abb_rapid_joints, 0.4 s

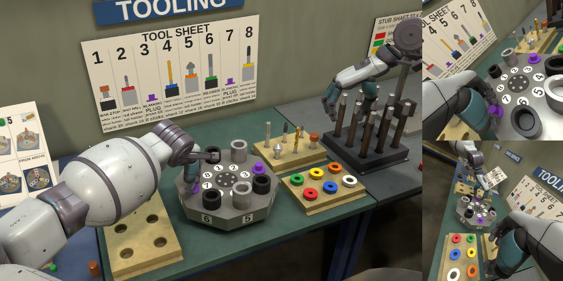R joints 106 68 -74 101 103 -61 -29, 722 -335 245, 1 0 -100, 55 84 1, 45, tips 22 25 153, 34 91 155, 9 91 154. L joints 102 45 -87 101 54 -54 40, 794 110 93, 1 0 -100, -90 43 0, 21, tips 21 -37 153, 34 -77 154, 9 -78 154. Torso joints 425. Base. Camera 64 318 766, 77 -29 -57, -37 -93 -4
T_ROB_R: MoveAbsJ [105.8,68.3,-74.3,100.7,103.2,-61.3,-28.9], vmax, fine, tool0;
T_ROB_R: g_MoveTo 45.4;
T_ROB_R: Set_thumb [21.6,25.4,153.0];
T_ROB_R: Set_index [33.6,91.1,154.6];
T_ROB_R: Set_middle [8.7,91.2,154.3];
T_ROB_L: MoveAbsJ [102.1,44.8,-86.6,101.0,54.0,-53.7,39.7], vmax, fine, tool0;
T_ROB_L: g_MoveTo 20.6;
T_ROB_L: Set_thumb [20.9,-36.7,153.0];
T_ROB_L: Set_index [33.9,-77.2,153.9];
T_ROB_L: Set_middle [8.9,-78.3,153.6];
Set_torso [425.3];
Set_base [0.0,0.0,0.0];

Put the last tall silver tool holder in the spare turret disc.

T_ROB_R: MoveAbsJ [105.7,68.3,-74.4,100.6,103.2,-61.2,-28.9], vmax, fine, tool0;
T_ROB_R: g_MoveTo 45.7;
T_ROB_R: Set_thumb [21.6,24.9,153.2];
T_ROB_R: Set_index [33.5,90.9,154.3];
T_ROB_R: Set_middle [9.2,91.2,154.4];
T_ROB_L: MoveAbsJ [105.3,45.5,-86.1,100.8,58.3,-55.3,37.4], vmax, fine, tool0;
T_ROB_L: g_MoveTo 40.5;
T_ROB_L: Set_thumb [21.4,-26.0,153.0];
T_ROB_L: Set_index [33.9,-89.4,154.4];
T_ROB_L: Set_middle [8.9,-89.3,154.2];
Set_torso [426.7];
Set_base [0.1,0.0,0.0];
